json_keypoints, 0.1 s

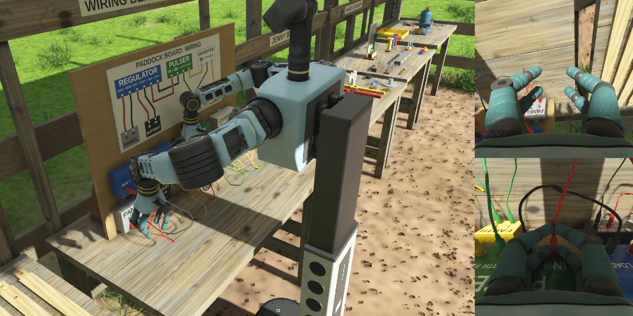R 517 -48 210, 2 0 -100, 0 100 0, 0, tips 19 -8 130, 19 8 130, -19 11 130, -19 -12 131. L 292 408 237, 8 -1 -100, 17 98 0, 35, tips 19 26 131, 19 -26 131, -19 -26 131, -19 26 131. Base. Camera -446 1030 992, 49 -72 -49, -83 -56 -2
{"right": {"points": [514.4, -48.0, 329.7, 516.9, -58.1, 209.8, 517.0, -38.1, 209.7], "thumb": [19.4, -7.9, 130.0], "index": [18.6, 8.3, 130.1], "middle": [-18.6, 11.0, 130.3], "ring": [-18.6, -11.7, 130.7]}, "left": {"points": [282.7, 409.4, 356.9, 296.8, 435.4, 237.4, 287.2, 380.8, 237.2], "thumb": [18.9, 25.7, 130.8], "index": [18.6, -26.0, 131.0], "middle": [-18.6, -26.2, 131.2], "ring": [-18.6, 25.8, 131.0]}, "base": [0.0, 0.0, 0.000]}

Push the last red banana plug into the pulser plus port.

{"right": {"points": [521.5, -48.9, 326.6, 524.4, -59.0, 206.7, 524.5, -39.0, 206.6], "thumb": [18.9, -5.6, 128.8], "index": [18.6, 2.5, 128.0], "middle": [-18.6, 4.7, 128.1], "ring": [-18.6, -3.5, 127.6]}, "left": {"points": [286.8, 409.5, 355.8, 300.5, 435.4, 236.2, 290.9, 380.9, 236.1], "thumb": [18.9, 25.8, 130.8], "index": [18.6, -25.6, 130.8], "middle": [-18.6, -26.3, 131.1], "ring": [-18.6, 25.7, 130.8]}, "base": [0.1, 0.0, 0.000]}
